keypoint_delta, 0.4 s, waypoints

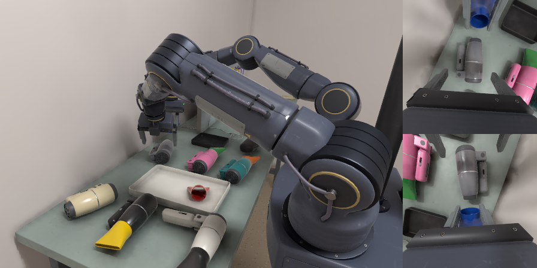R -115 396 1015, -1 98 -19, -100 0 6, 44. L -136 394 888, 3 91 42, 100 0 -7, 103. Base. Camera 479, 2 38 93, 100 -4 0

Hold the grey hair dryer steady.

R499504498491500500510500498 L500504501 B500500500
